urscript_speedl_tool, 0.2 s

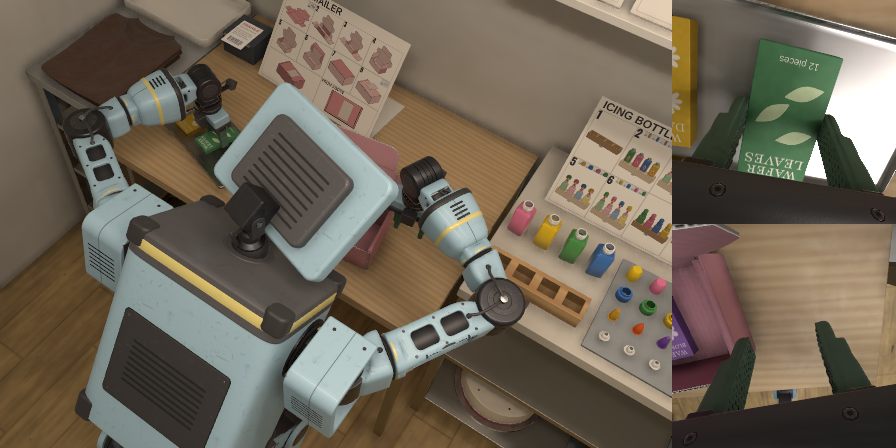R 265 1293 923, 4 100 7, 89 0 -45, 50. L -229 1398 1283, 9 99 7, 62 0 -78, 56. Base. Camera 1445, 6 81 58, 100 -7 0

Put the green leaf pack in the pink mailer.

speedl(in_tool([0.000, 0.000, 0.000, 0.00, 0.00, 0.00]), a=5) # right
rq_move(138) # right
speedl(in_tool([0.014, 0.245, -0.122, 0.05, 0.01, -0.43]), a=5) # left
rq_move(144) # left
set_base([0.000, 0.000, 0.00])
